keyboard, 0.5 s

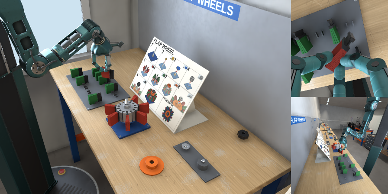R -201 614 1143, 2 100 4, -33 5 -94, 11, tips 0 -21 153, 9 5 150, -9 5 151. Base. Camera 765, 0 56 83, 100 0 0

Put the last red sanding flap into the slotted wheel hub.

> d54 s117 i1 e27 l1 x11 middle 0 -1 1
